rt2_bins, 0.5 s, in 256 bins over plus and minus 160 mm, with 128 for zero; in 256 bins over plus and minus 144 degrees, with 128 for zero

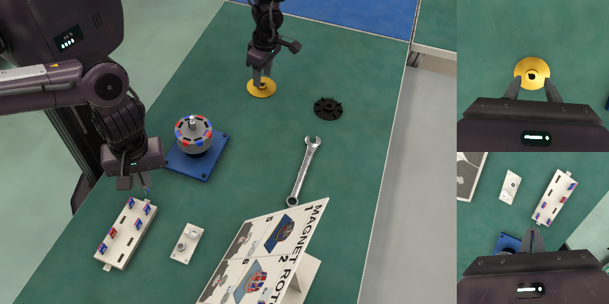R 428 -143 143, 0 0 -100, -67 -74 0, 4. L 398 351 45, 0 0 -100, 4 -100 0, 48. Base. Camera 812 -339 812, -35 45 -82, 80 61 -1

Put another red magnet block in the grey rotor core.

0 112 230 139 128 128 168 254 128 128 128 128 128 128 143 128 128 128
